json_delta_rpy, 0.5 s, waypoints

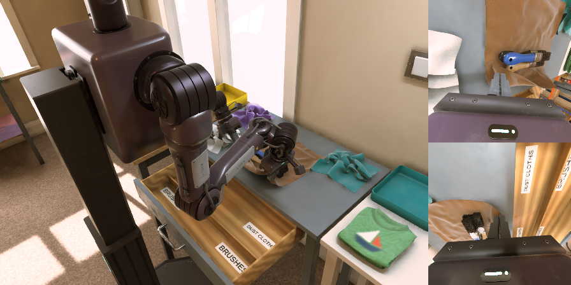R 403 -144 871, 4 27 -96, -100 0 -4, 2. L 466 97 838, 6 -53 -85, -4 -85 53, 2. Base. Camera -178 -685 1613, 45 67 -59, 78 -61 -10

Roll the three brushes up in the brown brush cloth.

{"right": {"position": {"x": 34.4, "y": -6.0, "z": 20.8}, "rotation": {"roll": -10.3, "pitch": -5.8, "yaw": -0.5}, "grip": 0.04}, "left": {"position": {"x": -6.7, "y": 11.6, "z": 31.9}, "rotation": {"roll": -0.5, "pitch": -2.6, "yaw": 0.1}, "grip": 0.03}}
